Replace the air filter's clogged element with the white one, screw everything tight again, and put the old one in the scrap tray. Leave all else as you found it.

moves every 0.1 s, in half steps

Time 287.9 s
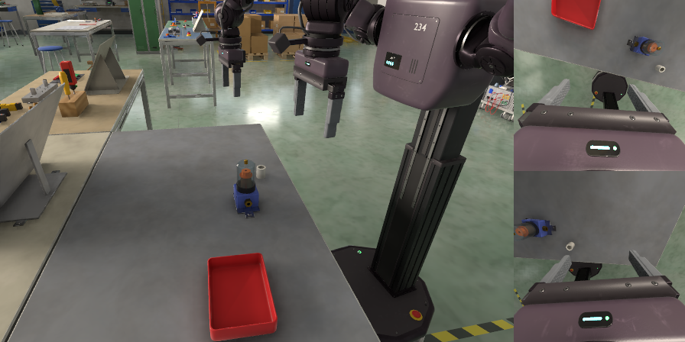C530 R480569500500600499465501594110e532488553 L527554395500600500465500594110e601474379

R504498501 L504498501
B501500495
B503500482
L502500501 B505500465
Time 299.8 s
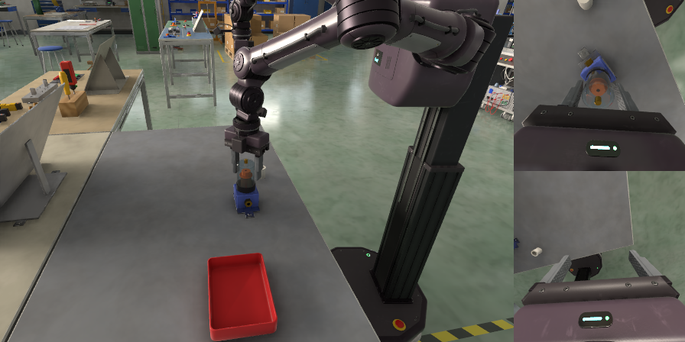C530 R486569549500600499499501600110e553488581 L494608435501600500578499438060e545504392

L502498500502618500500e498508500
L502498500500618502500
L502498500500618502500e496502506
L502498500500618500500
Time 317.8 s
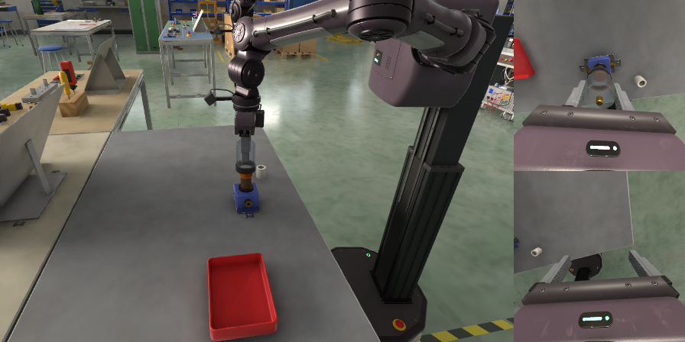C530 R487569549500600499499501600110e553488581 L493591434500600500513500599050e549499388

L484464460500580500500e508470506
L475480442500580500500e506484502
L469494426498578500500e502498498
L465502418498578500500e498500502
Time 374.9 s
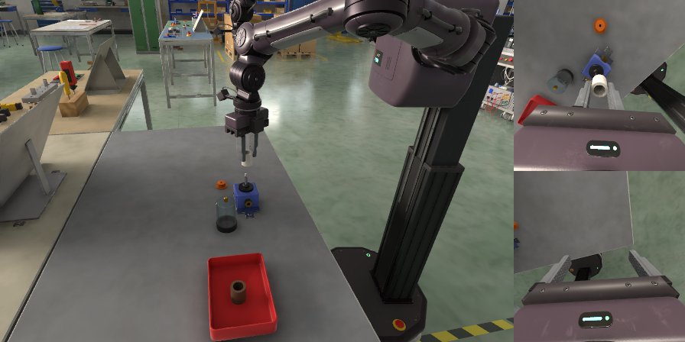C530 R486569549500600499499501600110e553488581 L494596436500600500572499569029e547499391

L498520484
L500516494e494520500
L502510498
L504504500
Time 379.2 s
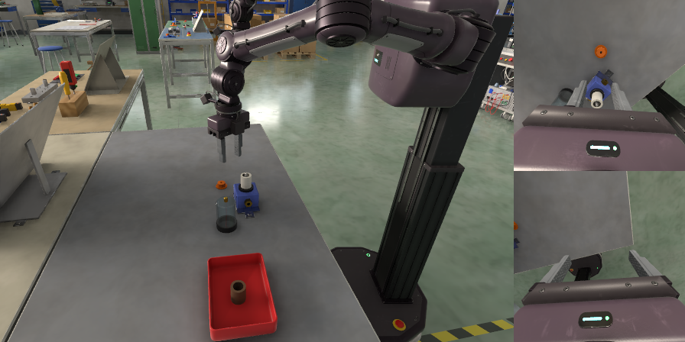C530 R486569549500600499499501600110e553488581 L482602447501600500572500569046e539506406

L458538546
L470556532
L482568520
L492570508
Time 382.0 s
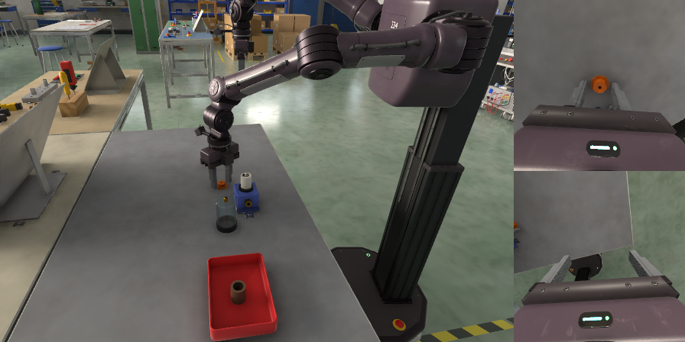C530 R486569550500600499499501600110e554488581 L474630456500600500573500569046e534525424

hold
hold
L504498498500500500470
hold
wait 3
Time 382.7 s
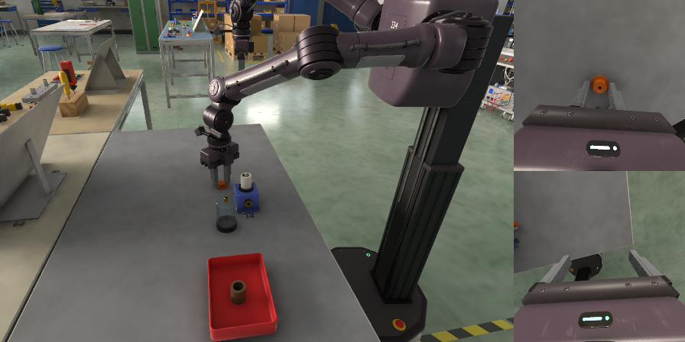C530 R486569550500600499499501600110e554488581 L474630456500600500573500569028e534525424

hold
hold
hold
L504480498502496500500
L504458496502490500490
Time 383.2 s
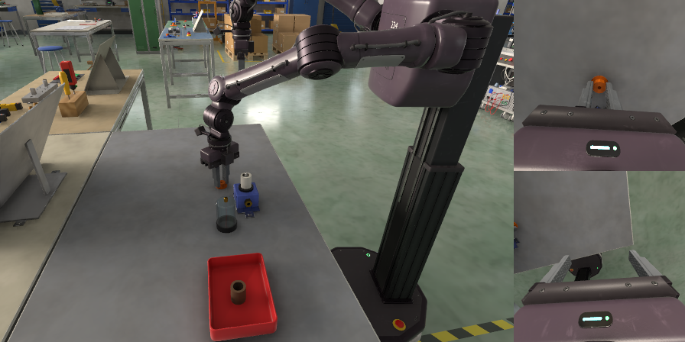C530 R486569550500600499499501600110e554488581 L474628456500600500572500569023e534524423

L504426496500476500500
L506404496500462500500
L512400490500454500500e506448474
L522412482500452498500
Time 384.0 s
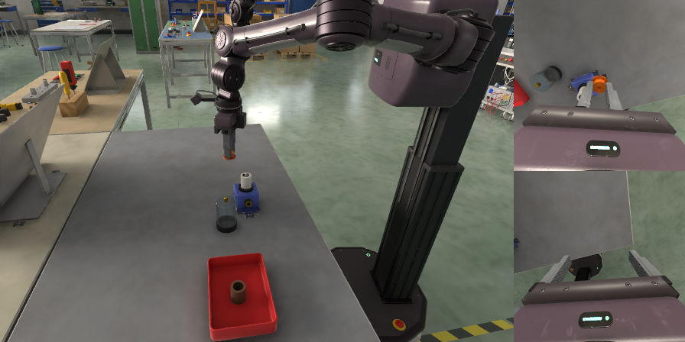C530 R486569550500600499499501600110e554488581 L483599446499600500517500598022e540507401

L561500439502452498500e531502432
L546508454502454498500e524516450
L528516474500460500500e512518474
L516522488500468500500
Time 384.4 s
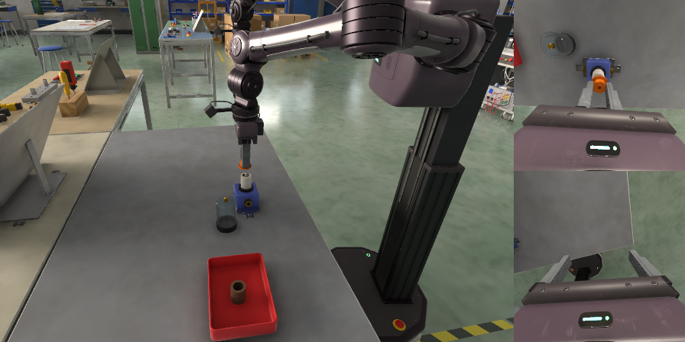C530 R487569549500600499499501600110e553488581 L493600435499600500483500599022e546508388

L506518496500482500500
L502512498
hold
L504500500
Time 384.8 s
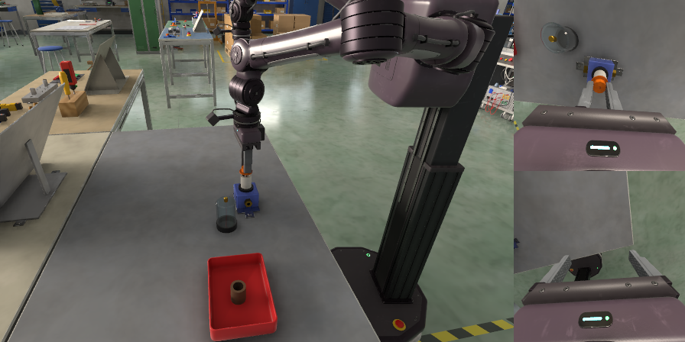C530 R486569549500600499499501600110e553489581 L494603435500600500475500597022e546510387

hold
hold
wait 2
L502500500
L502500502
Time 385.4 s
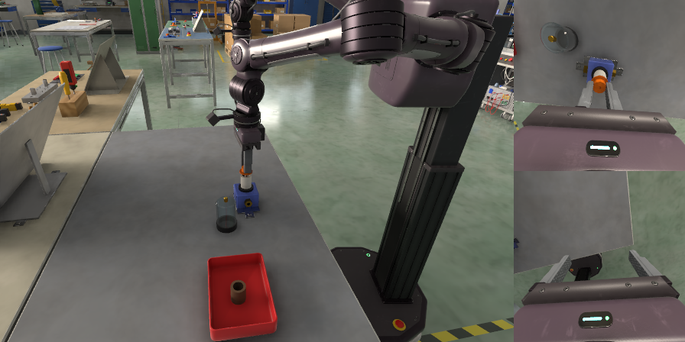C530 R486569549500600499499501600110e553489581 L494604435500600500475500597022e546510387

hold
hold
hold
L502504500
L502510500
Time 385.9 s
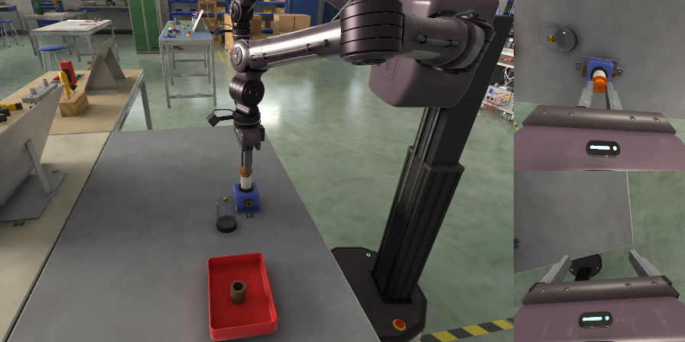C530 R486569549500600499499501600110e553489581 L494604435499600500475500597022e546511387

L502510500
L502506500
L502502500500500500500
hold
hold
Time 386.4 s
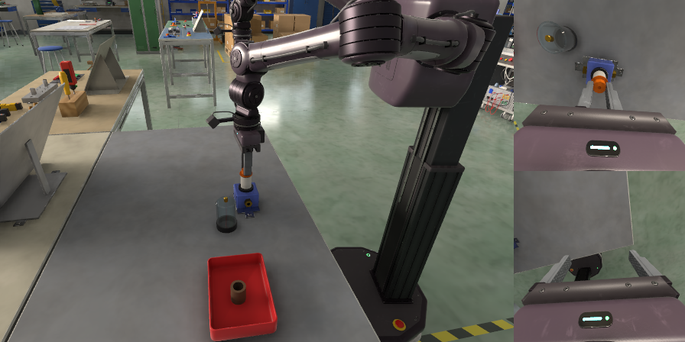C530 R487569549500600499499501600110e553489581 L494605435500600500475500597022e546511388

L502502500500550500500
L502502500500598500500e494482514
L502502500500614500500
L502502500500616500500
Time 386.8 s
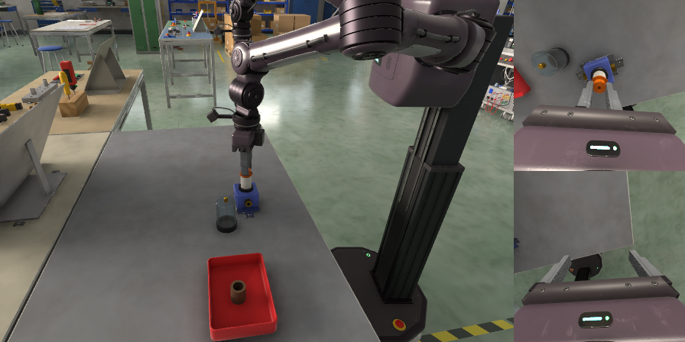C530 R487569549500600499499501600110e553488581 L494605435500600500532500595022e546508389

L502502500500618500500e494478518
L502502500500618500500
L502502500500618500500
L502502500500616500500e496494510
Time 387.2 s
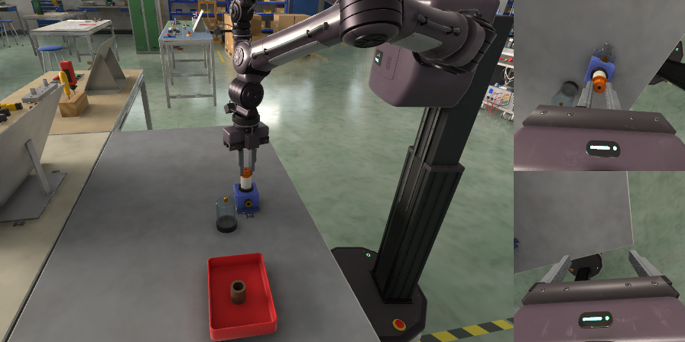C530 R487569549500600499499501600110e553488581 L494605435500600500594500535022e545503391

L502502500500616500500e496502506
L504502500500618500500
L504502500500618500500e496506504
L504502500500616500500
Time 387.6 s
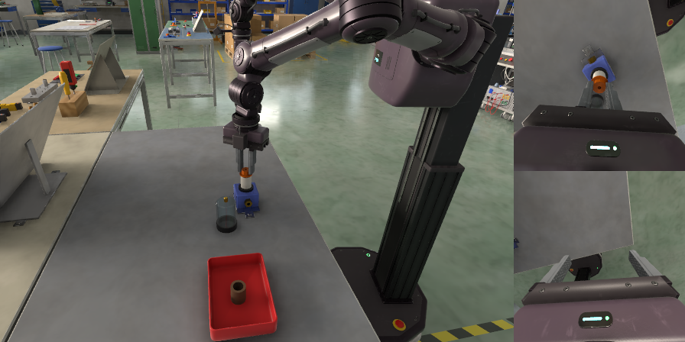C530 R486569549500600499499501600110e553488581 L493605435500600500587500450022e545503392

L504502500500616500500e496506504
L504502500500618500500e494512504
L504502500500618500500
L504502500500616500500e496506504
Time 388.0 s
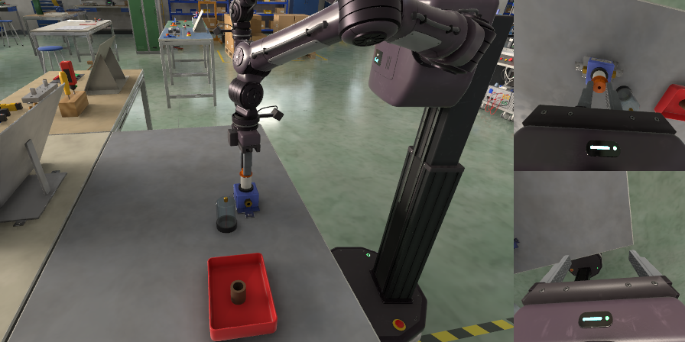C530 R486569549500600499499501600110e553488581 L493605435500600500516500401022e545502392

L504502500500616500500
L504502500500616500500e494506508
L504502500500616500500e494508506
L504502500500616500500e496506504
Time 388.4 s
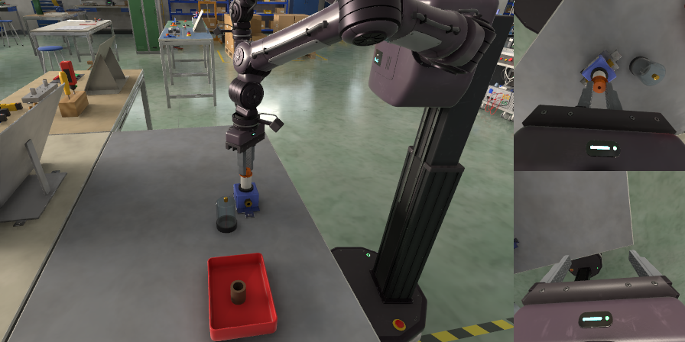C530 R487569549500600499499501600110e553488581 L493606435500600500434500425022e545503392

L504504500500616500500e494506508
L504504500500616500500e494502510
L504504498500616500500e496506504
L504504498500616500500
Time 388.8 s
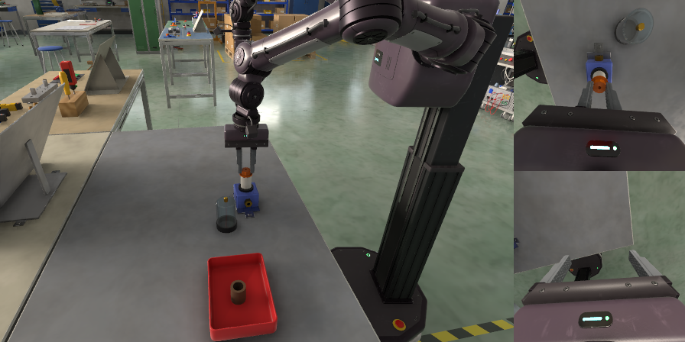C530 R487569549500600499499501600110e553488581 L494606435500600500400500503022e545503392

L504504498500616500500
L504504498500608500500
L504504498498566500500
L502502500498524500500
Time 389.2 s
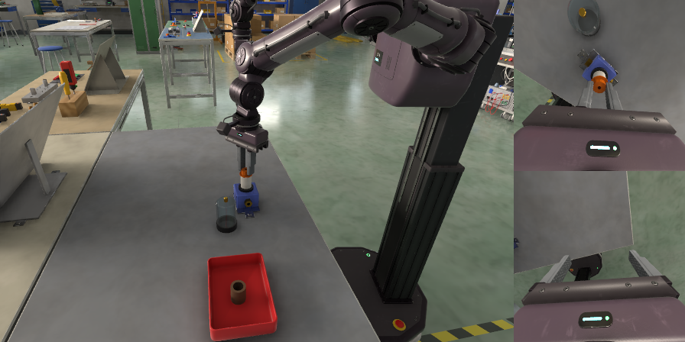C530 R487569549500600499499501600110e553488581 L494606435500600500427500568022e545499394

hold
hold
L502498500500500500500
hold
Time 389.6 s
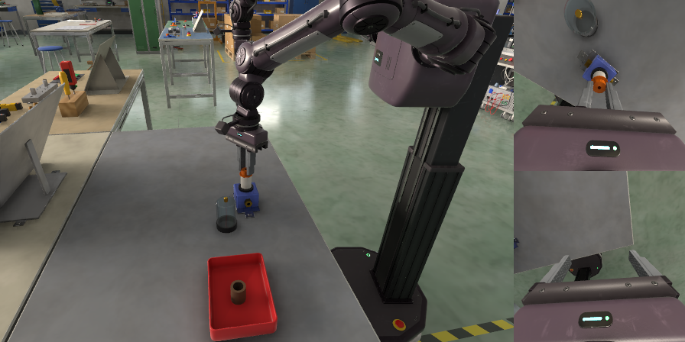C530 R487569549500600499499501600110e553488581 L494606435500600500429500570022e545499394

hold
hold
L502500500500496500510
L502502498500494500509
hold
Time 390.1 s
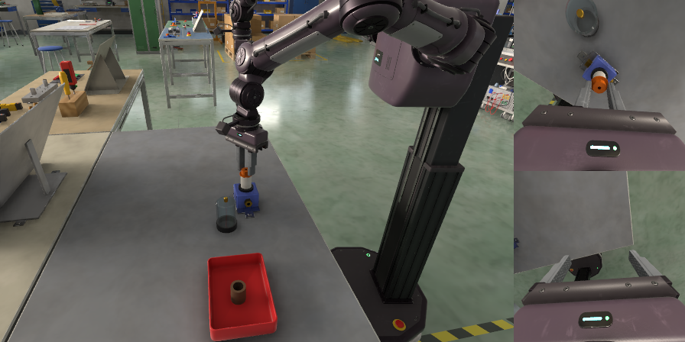C530 R487569549500600499499501600110e553488581 L494606435500600500427500568032e545499394

L502500500500496500500
L504498500500486500500
L504498500500470500500
L504498500500434500500
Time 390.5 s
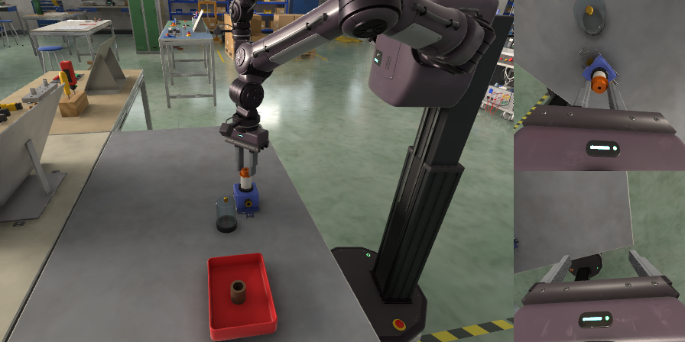C530 R486569549500600499499501600110e553488581 L494606435500600500416500554031e545500393

L502498498500400500500
L502500498500386500500
L502500500500382500500
L502500500500382500500
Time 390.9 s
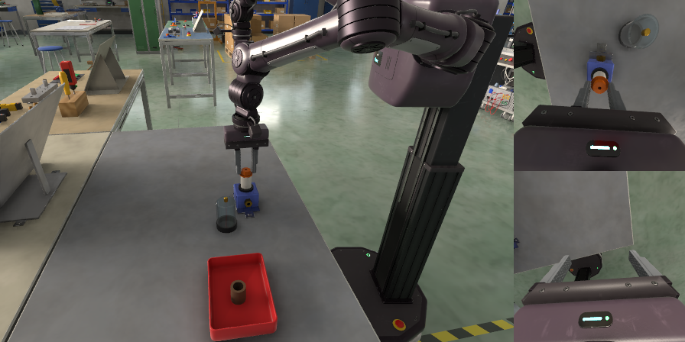C530 R486569549500600499499501600110e553488581 L494606435500600500404500471031e545506391

L502498498500382502500
L504498500500382502500e498518498
L504500500500382500500
L502498500500382500500e496508504
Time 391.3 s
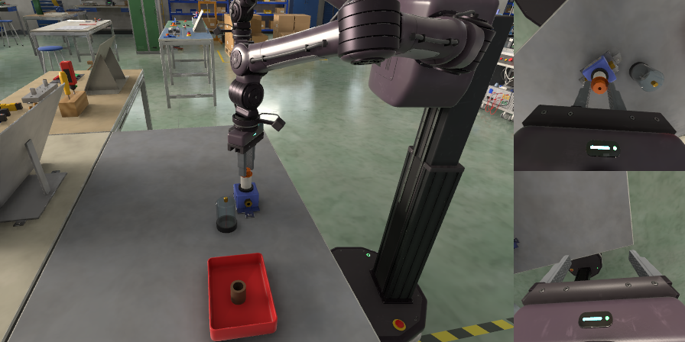C530 R487569549500600499499501600110e554489581 L494606435500600500463500407031e546510388

L502498500500382500500
L502498500500384500500e496502506
L504500498500382500500e496502506
L502498500500382500500e496494508
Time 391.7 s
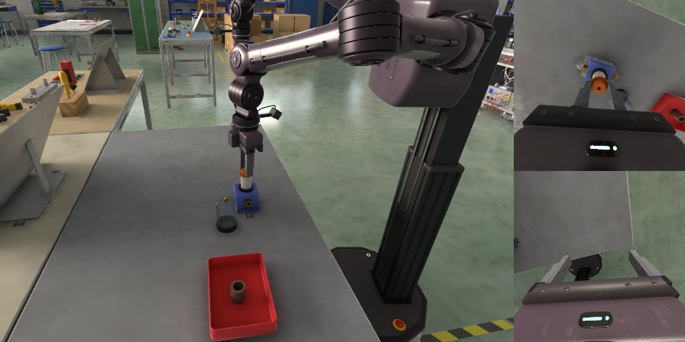C530 R486569549500600499499501600110e553488581 L494606435500600500550500413031e546511388

L502498500500382500500
L502498500500384500500e496502506
L504500500500382500500
L502498500500382500500e494498510
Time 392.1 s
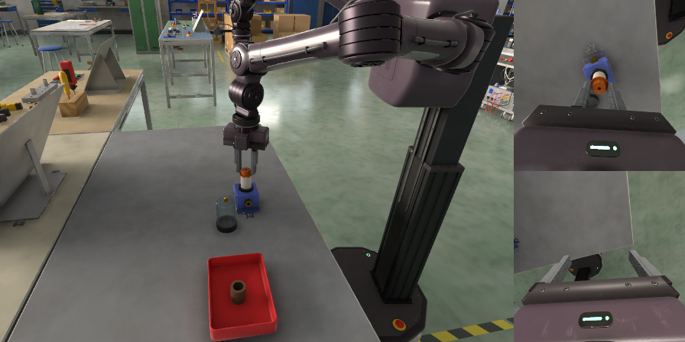C530 R486569549500600499499501600110e553489581 L494606435500600501599500485031e546511388

L502500498500382500500
L502498500500382500500e496500506
L504500500500382500500e496502506
L502498500500382500500e494498510
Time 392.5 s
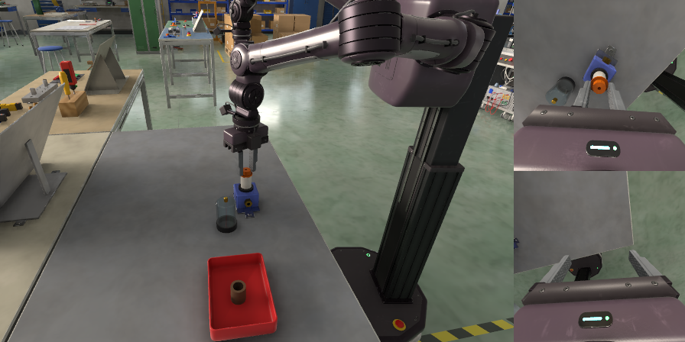C530 R486569549500600499499501600110e553488581 L494606435500600500574500568031e546511388

L502498500500382500500
L502496500500382500500e496502506
L504500498500390500500e496496508
L502498500500432500500
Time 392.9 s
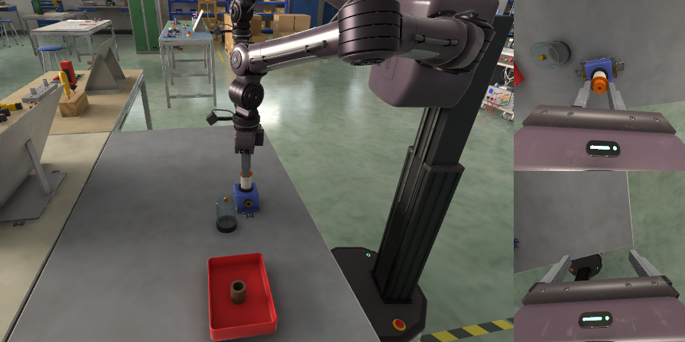C530 R486569549500600499499501600110e553489581 L494606435500600500507500600031e546511388

hold
L504498500500496500500
hold
hold
L502500500500502500485
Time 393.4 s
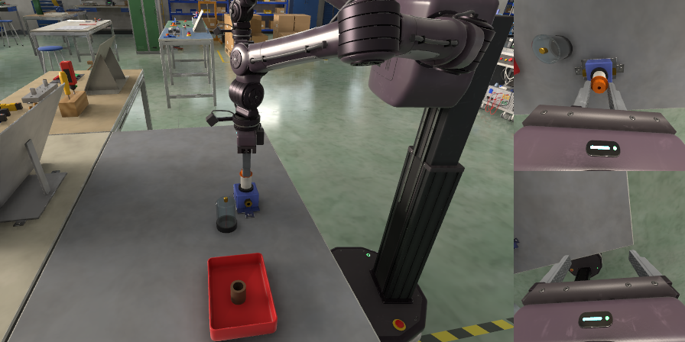C530 R486569549500600499499501600110e554489581 L494606435500600500496500600031e546511388

hold
hold
hold
hold
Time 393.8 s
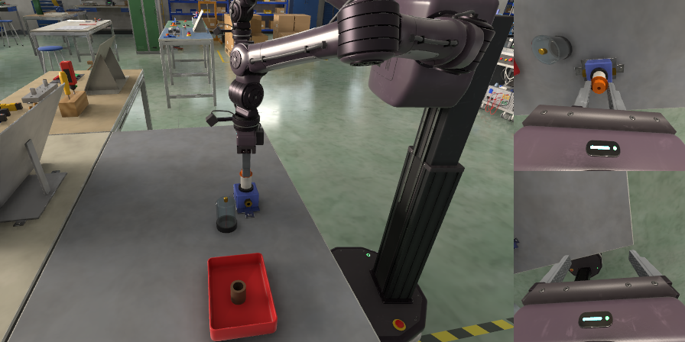C530 R486569549500600499499501600110e553489581 L494606435500600500497500600024e545511388

hold
L502498500500508500500
L502498500500546500500
L502498500502588500490
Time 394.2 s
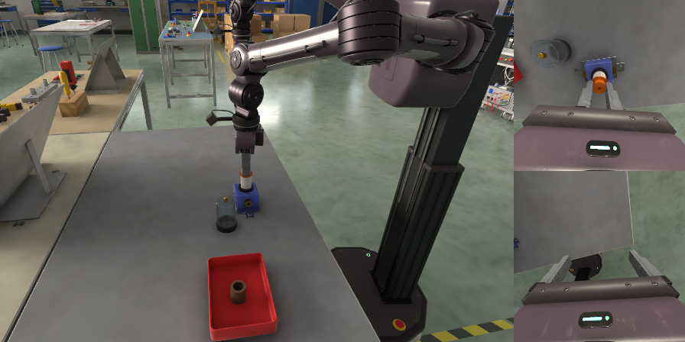C530 R486569549500600499499501600110e553489581 L494606435500600500504500600023e545510389

L502498500500608500500e496478512
L502498500500612500500
L502498500500612500500
L502498500500612500500e496478516
